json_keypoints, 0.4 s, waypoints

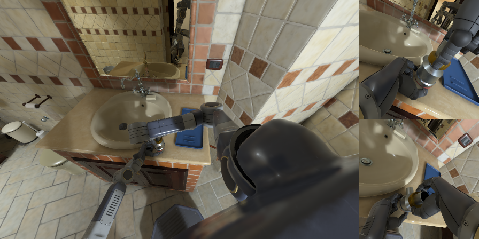R 457 -149 122, -1 0 -100, 59 -80 0, 43, tips 16 17 124, 24 74 125, 6 74 125, -10 43 56, -22 41 51. L 458 -137 27, -11 -86 -50, -99 13 0, 33, tips 16 -14 124, 16 -79 125, 6 -45 63, -10 -42 56, -22 -41 51. Base. Head -35 48. Camera 99 -45 670, 55 -38 -75, -57 -82 0
{"right": {"points": [457.5, -148.7, 241.9, 438.2, -123.8, 121.9, 475.6, -174.4, 121.9], "thumb": [16.4, 16.6, 124.4], "index": [23.9, 74.5, 125.5], "middle": [6.0, 74.5, 125.1], "ring": [-9.9, 43.1, 55.7], "little": [-21.6, 41.4, 51.3]}, "left": {"points": [471.1, -34.6, 87.6, 431.6, -134.1, 27.4, 483.7, -140.9, 27.4], "thumb": [16.2, -14.3, 124.5], "index": [15.6, -78.7, 125.4], "middle": [6.5, -45.1, 63.0], "ring": [-10.1, -42.4, 56.1], "little": [-21.6, -41.4, 51.0]}, "base": [0.0, 0.0, 0.000], "head": [-0.604, 0.840]}

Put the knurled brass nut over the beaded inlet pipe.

{"right": {"points": [458.1, -148.7, 243.2, 437.7, -123.6, 123.2, 476.1, -175.2, 123.2], "thumb": [16.3, 14.9, 124.4], "index": [24.0, 76.3, 125.6], "middle": [5.5, 75.9, 125.4], "ring": [-10.1, 43.0, 55.6], "little": [-21.3, 41.4, 51.4]}, "left": {"points": [471.2, -34.4, 88.2, 439.4, -134.9, 28.1, 476.2, -139.7, 28.0], "thumb": [20.4, -47.4, 116.4], "index": [18.9, -46.4, 116.7], "ring": [-10.2, -42.6, 55.8], "little": [-21.2, -41.4, 51.0]}}
